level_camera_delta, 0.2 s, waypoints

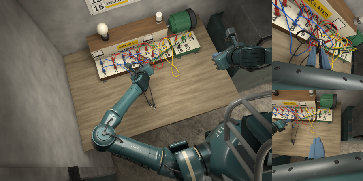R 258 792 417, -23 84 49, 84 -8 54, 0. L -41 1049 501, 3 69 72, 83 -42 37, 11. Base. Camera 2051, -7 94 33, 100 8 0

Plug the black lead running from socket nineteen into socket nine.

R500500500 L480496515505522536490 B500500500
